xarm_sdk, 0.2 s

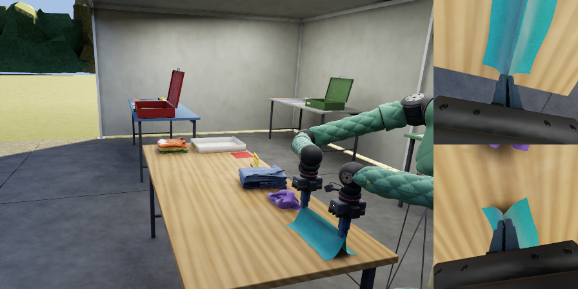R 744 -110 91, 3 0 -100, -100 -1 -3, 2. L 738 119 91, 4 -1 -100, -100 0 -4, 2. Base. Camera 1445 907 644, -29 -92 -25, -96 29 3
right.set_servo_cartesian([743.8, -109.6, 90.9, -178.2, -0.3, -89.6])
right.set_gripper_position(18)
left.set_servo_cartesian([737.9, 118.6, 90.6, -177.8, -0.4, -89.9])
left.set_gripper_position(19)
base.move(0.0, 0.0, 0.0)

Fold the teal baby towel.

right.set_servo_cartesian([758.4, -109.9, 113.5, -176.1, -0.4, -89.6])
right.set_gripper_position(0)
left.set_servo_cartesian([752.6, 119.7, 113.2, -176.0, -0.1, -89.9])
left.set_gripper_position(0)
base.move(0.0, -0.1, 0.0)
